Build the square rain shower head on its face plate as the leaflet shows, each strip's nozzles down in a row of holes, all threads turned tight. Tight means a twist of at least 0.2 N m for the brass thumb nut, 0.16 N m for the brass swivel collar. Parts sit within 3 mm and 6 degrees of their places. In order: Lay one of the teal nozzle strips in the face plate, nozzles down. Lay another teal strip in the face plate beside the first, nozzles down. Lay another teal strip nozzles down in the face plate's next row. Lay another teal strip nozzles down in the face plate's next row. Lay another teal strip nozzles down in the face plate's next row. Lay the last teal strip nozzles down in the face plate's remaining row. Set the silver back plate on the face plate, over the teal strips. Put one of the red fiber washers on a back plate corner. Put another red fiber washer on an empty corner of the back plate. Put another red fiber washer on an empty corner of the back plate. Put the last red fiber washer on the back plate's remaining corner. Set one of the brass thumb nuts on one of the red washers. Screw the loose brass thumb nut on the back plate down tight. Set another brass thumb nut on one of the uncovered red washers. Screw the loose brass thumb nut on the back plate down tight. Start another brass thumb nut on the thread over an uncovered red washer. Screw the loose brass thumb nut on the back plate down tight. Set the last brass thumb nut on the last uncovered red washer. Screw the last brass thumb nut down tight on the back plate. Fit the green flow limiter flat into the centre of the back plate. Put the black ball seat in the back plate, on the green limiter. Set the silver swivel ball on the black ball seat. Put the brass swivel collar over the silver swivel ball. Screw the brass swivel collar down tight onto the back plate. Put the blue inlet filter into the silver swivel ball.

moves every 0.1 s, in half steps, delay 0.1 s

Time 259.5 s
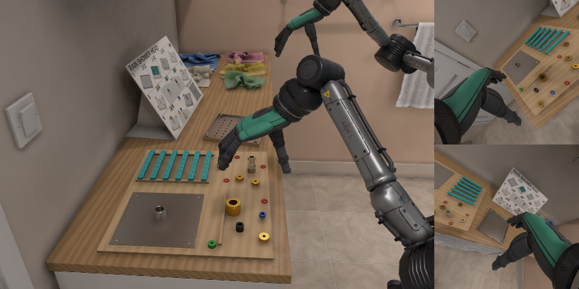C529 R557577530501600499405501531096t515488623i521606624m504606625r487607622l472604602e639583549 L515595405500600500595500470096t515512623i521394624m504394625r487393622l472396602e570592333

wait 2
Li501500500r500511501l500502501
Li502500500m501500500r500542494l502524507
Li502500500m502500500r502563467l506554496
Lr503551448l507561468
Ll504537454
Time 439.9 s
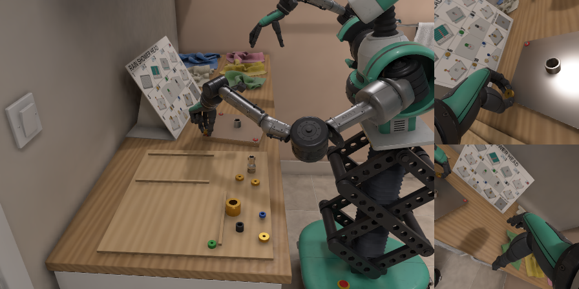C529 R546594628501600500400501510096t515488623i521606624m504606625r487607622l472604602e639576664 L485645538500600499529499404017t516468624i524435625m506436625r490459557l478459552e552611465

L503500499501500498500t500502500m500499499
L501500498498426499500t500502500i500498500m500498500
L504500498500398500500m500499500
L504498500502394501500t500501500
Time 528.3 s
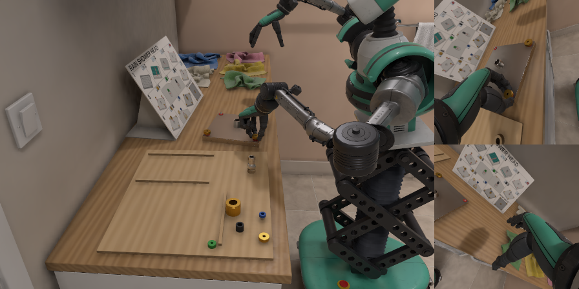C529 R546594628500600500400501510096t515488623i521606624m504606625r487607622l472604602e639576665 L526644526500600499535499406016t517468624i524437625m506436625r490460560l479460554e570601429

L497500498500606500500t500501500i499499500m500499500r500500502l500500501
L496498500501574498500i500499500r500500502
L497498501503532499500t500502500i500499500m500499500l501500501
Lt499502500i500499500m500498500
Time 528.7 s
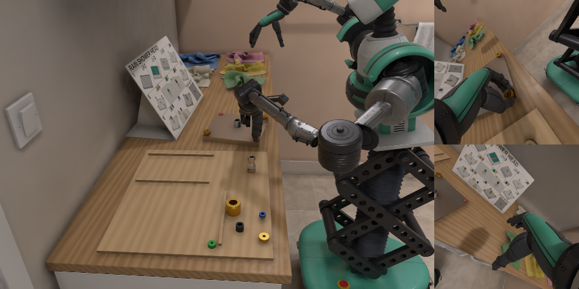C529 R546594628501600500400501510096t515488623i521606624m504606625r487607622l472604602e639576665 L526644526500600499475500403020t517469624i524434626m506435625r490460561l478460555e565604436

hold
L502498501500498500500
L502500501498464499500t500501500
L502500501498420499500t500502500m500501500e533482457
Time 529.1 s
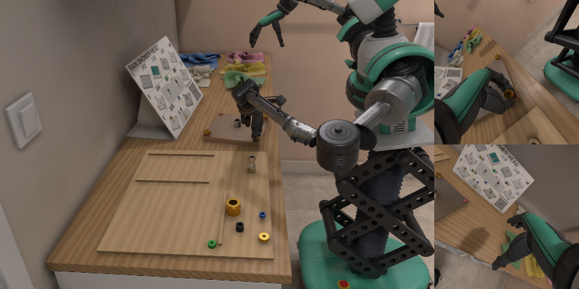C529 R546594627501600500400501510096t515488623i521606624m504606625r487607622l472604602e639576664 L526644526500600500478500403023t517471624i524433626m506433625r490460562l479460555e566603435

L503498502500400500500t499502500r500500502l500500502
L503496502502400501500
L502498504502402501500r500500502e519528492
L501500503500396500500t499501500m500499500r500500502l500500502
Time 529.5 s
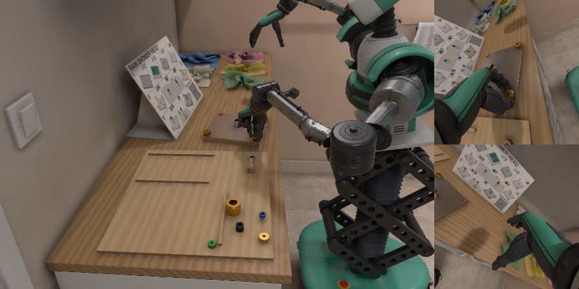C529 R546594627500600500400501510096t515488623i521606624m504606625r487607622l472604602e639576665 L526644526500600499548499412024t516473624i524433626m506434625r490460563l479460557e572603429

L499500502500390500500
L499498502499390502500r500500502
L499498502499390502500t500496501i500504500m500504501l500500501
L499498502500388500500t500491498i500505499m500504499r500499500
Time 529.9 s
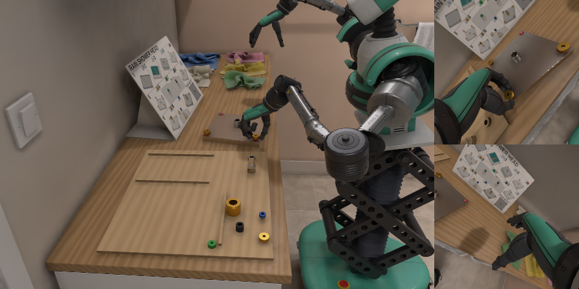C529 R546594627501600500400501510096t515488623i521606624m504606625r487607622l472604602e639576665 L526644526501600500593499464025t515473624i524433626m506433625r490460565l479461558e568609435

L502500501497438501500t500499500i500502500m500501500r500499500
L502500501497528501500t501494498i500503499m500502499
L500500500497588501500t503487497i499505499m500506499r500500498l501500498
L502500497497608501500t502478493i499509497m500510496r500500497
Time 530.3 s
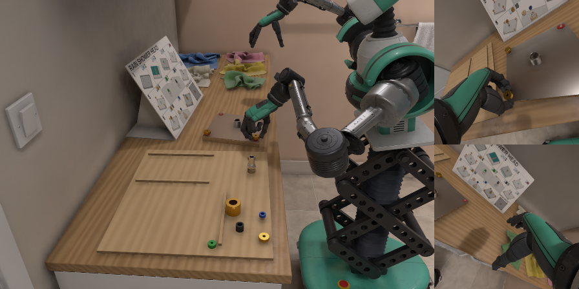C529 R546594628501600499400501510096t515488623i521606624m504606625r487607622l472604602e639576665 L526644527501600501600499490019t515471624i524438625m506436625r490459566l478461559e566611439

L499500497500610500500t501476492i498510497m500511496l501500497
L498500499503608499500t500480493m500510496r500500497
L498498499502606501500t499484495i499508498m500508497r500500497l500500498
L497498498502604501500t499485496i499507498m500507498l500500498
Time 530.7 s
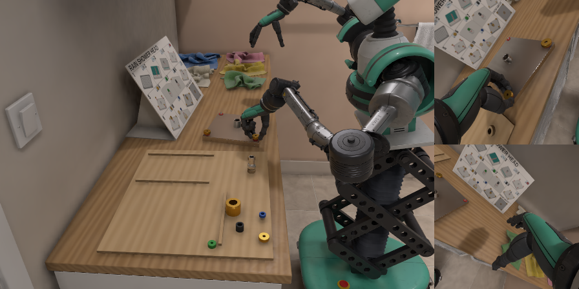C529 R546594627500600500400501510096t515488623i521606624m504606625r487607622l472604602e639576665 L526644527501600499562499421016t517469624i523438625m506437625r490460562l479460556e572606430

L496500500503602499500t499491498i500504499m500504499
L496500500503606499500t500498500i499501500m500501500r500500501l500500501e466504538
L496498500502582501500t500500499i499499500m500499500
L497500501502502501500t500501500i499499500m500499500
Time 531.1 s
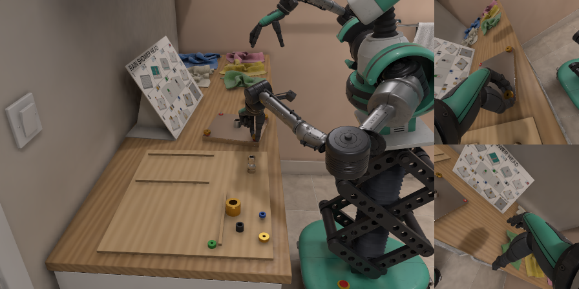C529 R546594627500600500400500510096t515488623i521606624m504606625r487607622l472604602e639576665 L526644526500600499491499400018t518470625i524437626m506436625r491460561l479460555e566606435

L500500500501428498500t499501499i500499499m500498499
L503498499501402498500t499501500i500499500m500498500
L503498502500400500500e524508479
L502500501500398500500m500499500e512528500
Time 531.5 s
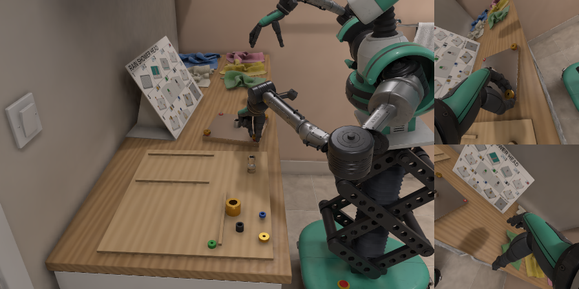C529 R546594627501600500400501510096t515488623i521606624m504606625r487607622l472604602e639576664 L526644526501600499538499408023t517472624i523435625m506434625r491460562l479460556e572606430

L501500503500396500500i500499500r500500501
L501498503500394500500t499500500m500499500r500500502l500500501
L500498500500390500500t498498500i501502500m500501501r499500504l500501504
L500500500498388499500t499496499i500502499m500501500
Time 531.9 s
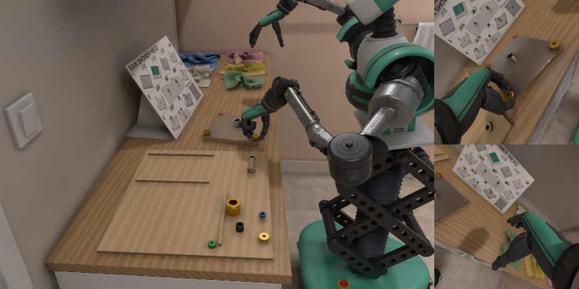C529 R546594627501600500400501510096t515488623i521606624m504606625r487607622l472604602e639576665 L526644527501600501593500462024t516473624i523434625m506433625r491460563l479460557e568613437

L499500502498398499500t500486496i499507498m500506498r500499500l500500501
L499500502497472501500t502476491i498511496m500510495r500500497l501500497
L500500500496558500500t503473490i498512496m500511495r500500497e522476452
L501500498497602501500t505474490r500500497l501499497
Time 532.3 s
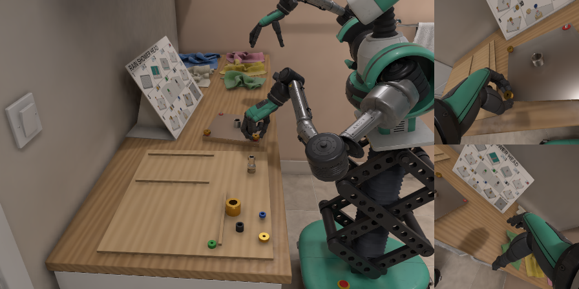C529 R546594628501600499400501510096t515488623i521606624m504606625r487607622l472604602e639576665 L526644527500600501600500502017t514470623i523439624m506437624r490460563l479461557e565616442

L499500497500610500500t504474490r500500497l501499497
L498500499500610500500t503475491m499509497
L498500499500608500500t502478492i499510497m499508497r500500497l500500498
L498500499500606500500t502479493i499509497m500507497l500500498
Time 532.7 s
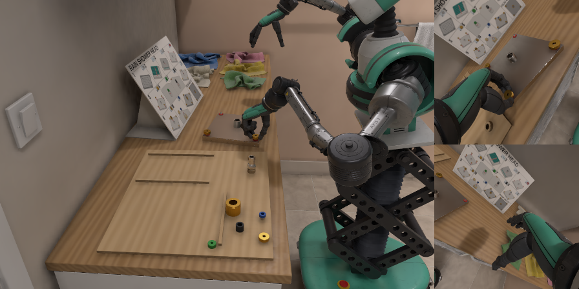C529 R546594627501600500400501510096t515488623i521606624m504606625r487607622l472604602e639576664 L526644526500600499570499429016t515469623i523438624m506437624r490460560l479460554e573609430

L497500501503606499500t501482494i499508498m500506498
L496500500503608499500t500492498i499504499m500503499
L497500501503608499500t499500500i499500500m499500500r500500501l500500501
L496500502503546499500t499501500i500499500m500499500
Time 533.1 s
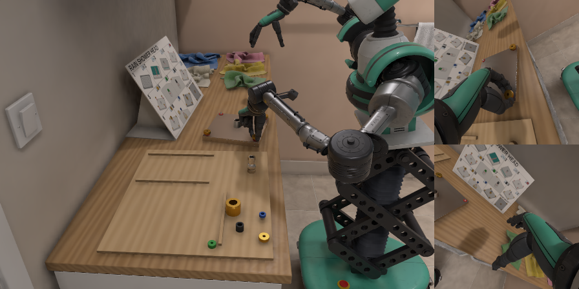C529 R546594627500600500400500510096t515488623i521606624m504606625r487607622l472604602e639576665 L526644526500600499499499400017t516469624i523437625m506437624r490460558l479460553e567609436

L499500502501458498500t499501500i500499500m500498500e516488477
L503500499498408499500t499500500i500499500
L504498500500396500500m500499500e530500469
L503498502503396499500t500500499e521520489
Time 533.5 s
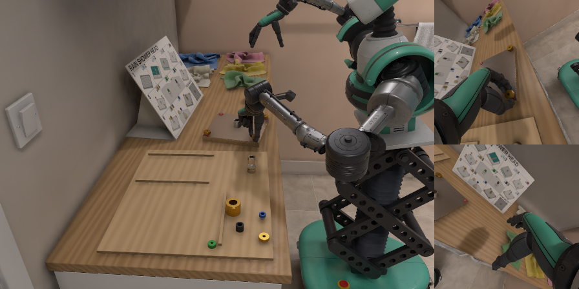C529 R546594627501600500400501510096t515488623i521606624m504606625r487607622l472604602e639576665 L526644526500600499530499405022t515472624i523435625m506435624r490460559l479460554e572608430

L501500503501396498500i500500499
L499500502500394500500
L500500500500390500500
L500498500498388499500t500503501i501501501m501502501r500500507l500501506
